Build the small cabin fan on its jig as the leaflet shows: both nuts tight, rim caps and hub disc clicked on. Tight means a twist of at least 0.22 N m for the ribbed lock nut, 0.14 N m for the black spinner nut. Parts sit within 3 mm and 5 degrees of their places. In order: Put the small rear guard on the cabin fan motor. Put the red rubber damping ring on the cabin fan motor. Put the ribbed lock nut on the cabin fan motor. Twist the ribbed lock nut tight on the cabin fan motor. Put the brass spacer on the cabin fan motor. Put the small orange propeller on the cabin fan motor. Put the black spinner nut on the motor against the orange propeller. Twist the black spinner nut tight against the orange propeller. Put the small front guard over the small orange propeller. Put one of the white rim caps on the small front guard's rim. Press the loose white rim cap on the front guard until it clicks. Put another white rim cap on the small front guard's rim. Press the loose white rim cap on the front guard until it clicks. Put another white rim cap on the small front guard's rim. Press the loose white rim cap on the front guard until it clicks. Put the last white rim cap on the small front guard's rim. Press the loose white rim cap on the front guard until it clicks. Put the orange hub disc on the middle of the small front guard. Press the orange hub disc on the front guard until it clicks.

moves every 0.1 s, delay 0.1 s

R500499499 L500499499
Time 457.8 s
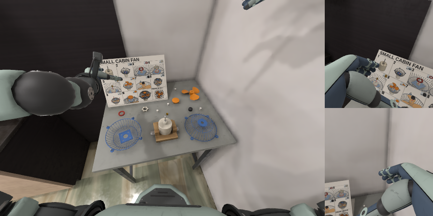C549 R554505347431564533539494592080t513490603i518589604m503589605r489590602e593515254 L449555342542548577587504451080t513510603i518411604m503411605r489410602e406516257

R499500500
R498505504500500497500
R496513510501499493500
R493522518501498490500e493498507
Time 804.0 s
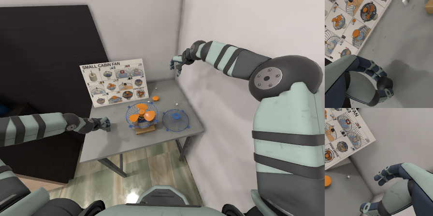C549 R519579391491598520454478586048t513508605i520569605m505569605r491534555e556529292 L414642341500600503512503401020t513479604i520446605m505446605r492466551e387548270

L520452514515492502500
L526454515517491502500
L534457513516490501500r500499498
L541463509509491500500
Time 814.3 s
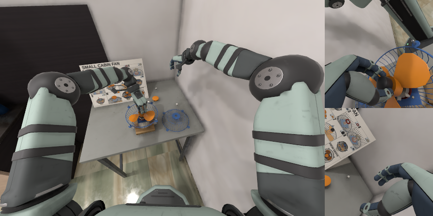C549 R518579391491598520454478586048t513508605i520569605m505569605r491534555e555529291 L469613347501600500436501577022t514479604i520444605m504445605r492465548e436542301

L501500497500467500500t499500500i500498500m500498500
L500500498500451500500t499500499i500497500m500498500
L500499498500443500500t500500499m500497500e450493479
L500499499500440500500t501500499
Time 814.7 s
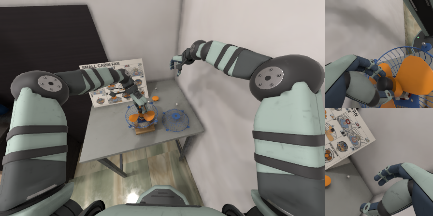C549 R518579391491598520454478586048t513508605i520569605m505569605r491534555e555528291 L470613347500600500413500549027t512482605i520442605m504443605r492466549e427539298

L500498499501440500500
L501498499501441499500
L501499500501441499500i500499500m500498500r500500503
L500499500501441500500t500500501r500500504
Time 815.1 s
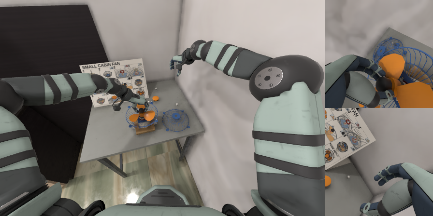C549 R519579391491598520454478586048t513508605i520569605m505569605r491534555e555529292 L470613347500600500406500465028t513482604i520441605m504441605r492466549e409537287

L500499500501442500500i500498500m501499500r500500504
L501499500501444500500r500500504e533483508
L501499500501444500500
L501499500501444500500
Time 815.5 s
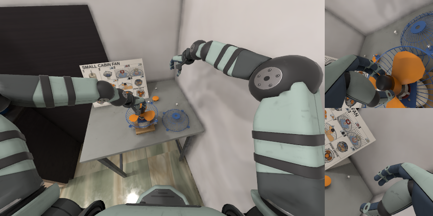C549 R519579391491598520454478586048t513508605i520569605m505569605r491534555e555529292 L470613348500600500474500403030t513482605i520439605m505439605r492467554e420528288

L502499500501449500500t500496500i500502500m500503500
L502499500501459500500t500494500i500504500m500505500
L501500499501477500500
L499500499500503500500t500499500i500504500m500504500
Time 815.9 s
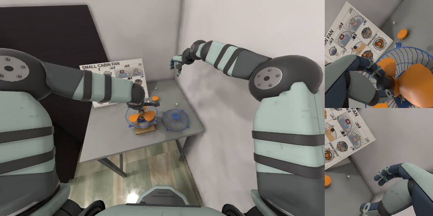C549 R518579391491598520454478586048t513508605i520569605m505569605r491534555e555529292 L469613348500600501536501407026t513479605i520440605m505442605r492467555e437526291

L498500499499527500500t500499499i500499500m500501499
L498499498499544500500t500494498i500501500m500503499r500500499e447506491
L499499498500552500500t500487497i499503499m500504498r500500498
L501499498500555500500t500490498m500504499r500500497
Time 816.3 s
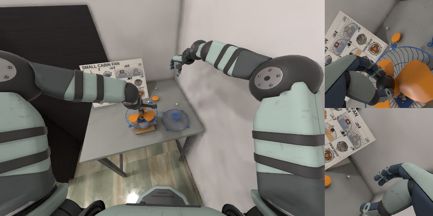C549 R518579391491598520454478586048t513508605i520569605m505569605r491534555e555529292 L469613348500600500507500400023t514478604i520442605m505443605r492467555e428526289

L502499499500556500500i499504499m500505499
L502499499500558500500i500505499m500506498r500500498e469523498
L502500499500559500500r500500498
L502500498500560500500t500490497r500500498
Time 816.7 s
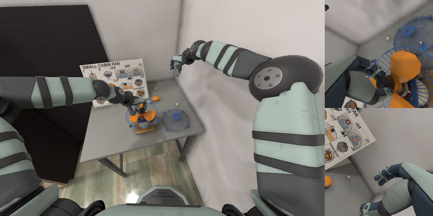C549 R519579391491598520454478586048t513508605i520569605m505569605r491534555e556529292 L470613348500600500432500427021t513477604i520443605m505443605r492467552e409534285

L503499498500560501500t500488497i499504499r500500498
L503500497500560501500r500500498
L502500497500560500500r500499498
L502499497500559500500
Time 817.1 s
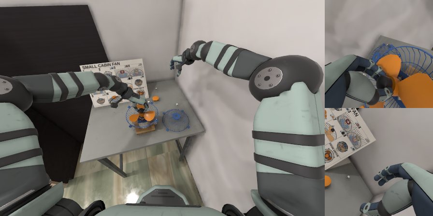C549 R519579391491598520454478586048t513508605i520569605m505569605r491534555e556529292 L470613348500600501400500505021t513477604i520444605m505444605r492466550e416538292

L502499496499556501500t500492498i500502500m500503499
L503499496499545501500t500498500i500501500m500501500r500501501
L503499496499532501500t500501500i500499500m500499500
L502499496500516500500
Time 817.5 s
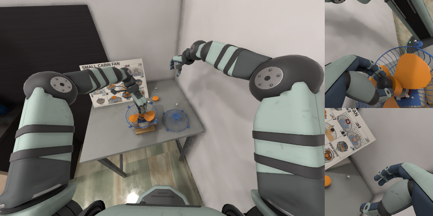C549 R518579391491598520454478586048t513508605i520569605m505569605r491534555e555529291 L469613347501600500433501574022t514479605i520444605m505444605r492466549e435542301

Lt499499499i500498500m500498500
Lt499499499i500498500m500498500
Lt499500499i500497500m500497500
L501500498500496501500i500498500
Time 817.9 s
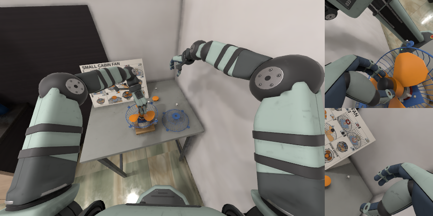C549 R518579391491598520454478586048t513508605i520569605m505569605r491534555e555529292 L470613347501600500444501583027t514482605i520442605m505442605r492467549e438543302

L501500498500485501500t498499500i500499500
L500499499500472500500i500501500
L499499499501457500500
L499500499501446500500e451493481
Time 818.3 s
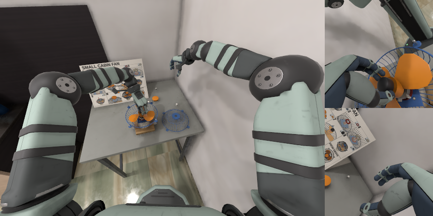C549 R518579391491598520454478586048t513508605i520569605m505569605r491534555e555529291 L470613347500600500423500564030t512483605i520441605m505440605r492467549e429540299

L500499499500441499500t500498500
L500498499500441499500t501498500
L500498499501441500500t501500500
L501499500501441500500
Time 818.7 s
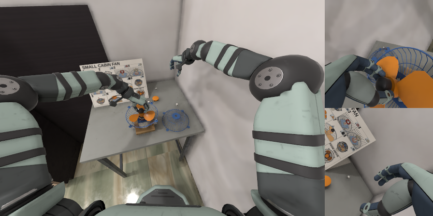C549 R519579391491598520454478586048t513508605i520569605m505569605r491534555e556529292 L470613347501600500400501494028t512481605i520441605m505440605r492467549e413538291

L501499500501441499500t500501500i500499500r500500503
L500499500501441500500t500501500i500498500m500499500r500500504
L501498500501443500500r500500504e526484505
L501498500501444500500r500499503
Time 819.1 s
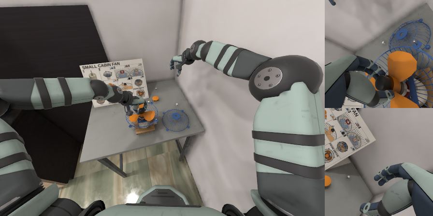C549 R519579391491598520454478586048t513508605i520569605m505569605r491534555e555529292 L470614347500600500440500420029t513482605i520441605m505440605r492467552e409534285

L501499500501444500500
L501499501501446500500t500498500i500500501m500501501r500500502
L502499500501455500500t500494500i500503501m500504501r500500501
L501500499501468501500i500504500m500504500
